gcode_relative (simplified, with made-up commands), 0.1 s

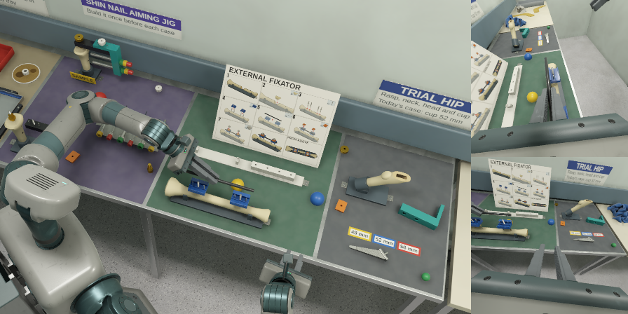R 582 -355 232, 67 36 -65, 47 -88 0, 26. L 591 33 152, 42 -62 -66, -83 -56 0, 10. Base. Camera 15 -658 1635, 39 40 -83, 78 -63 6

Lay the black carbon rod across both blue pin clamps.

T2 G91 G1 X-3.8 Y-5.3 Z-3.6 A0.0 B0.0 C0.0 S0.0
